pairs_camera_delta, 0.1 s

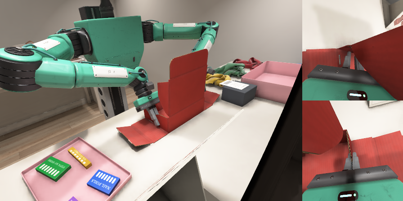R 28 91 641, 43 90 -2, -78 35 -52, 2. L 200 23 716, -5 97 -22, -86 -15 -48, 13. Base. Camera 1184, -9 -88 -46

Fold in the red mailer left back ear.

R: position x=-1 y=+13 z=+6 rotation rx=-1.2 ry=+0.5 rz=-0.2 grip=-2 | L: position x=+1 y=+7 z=-9 | base forward=+0 left=+0 turn_left=+0.0
